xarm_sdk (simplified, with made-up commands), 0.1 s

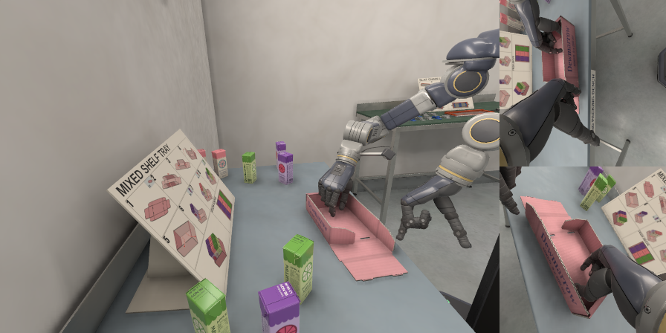R 530 -18 897, 1 1 -100, 77 64 1, 18, tips 15 24 124, 15 71 125, 7 43 74, -10 40 66, -21 39 60. L 406 174 934, 1 44 -90, -65 69 32, 70, tips 15 12 123, 15 -102 125, 6 -43 75, -10 -40 66, -22 -39 59. Base. Camera 774 585 1293, 1 -93 -37, -100 2 -7
right.set_servo_cartesian([530.1, -17.7, 897.5, 179.6, 0.0, 130.0])
right.set_gripper_position(159)
right.move_thumb(15.4, 24.1, 124.1)
right.move_index(15.4, 70.8, 125.2)
right.move_middle(6.6, 43.3, 73.7)
right.move_ring(-9.7, 40.0, 66.1)
right.move_little(-21.3, 38.8, 59.7)
left.set_servo_cartesian([405.5, 173.6, 934.1, 160.2, 17.1, -142.5])
left.set_gripper_position(619)
left.move_thumb(15.0, 12.2, 123.0)
left.move_index(15.1, -102.1, 124.9)
left.move_middle(5.9, -43.2, 74.6)
left.move_ring(-10.0, -40.3, 66.4)
left.move_little(-21.5, -38.7, 59.3)
base.move(0.0, 0.0, 0.0)

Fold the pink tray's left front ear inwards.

right.set_servo_cartesian([527.9, -18.9, 882.2, 180.3, 0.0, 129.9])
right.set_gripper_position(237)
right.move_thumb(18.0, 17.4, 126.0)
right.move_index(14.9, 74.8, 125.7)
right.move_middle(6.5, 43.3, 73.8)
right.move_ring(-9.7, 39.9, 66.1)
right.move_little(-21.0, 38.8, 59.8)
left.set_servo_cartesian([418.0, 177.6, 919.4, 160.3, 17.2, -142.5])
left.set_gripper_position(621)
left.move_thumb(15.0, 12.4, 123.3)
left.move_index(15.0, -105.7, 123.4)
left.move_ring(-9.9, -40.4, 66.5)
left.move_little(-21.3, -38.7, 59.3)
